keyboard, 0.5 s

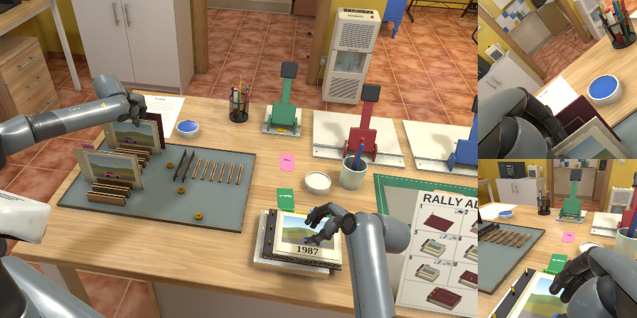R 205 734 577, -57 82 9, 16 0 99, 36, tips 17 20 124, 26 73 125, 6 73 125, -13 40 66. L -318 714 1014, 0 100 7, -15 7 -99, 13, tips 16 -32 123, 25 -62 125, 6 -61 125, -13 -40 67. Base. Camera 870, 2 65 76, 100 -3 0

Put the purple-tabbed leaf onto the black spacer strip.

L> f2 x8 thumb 0 -4 1 index 0 5 0 middle 0 5 0
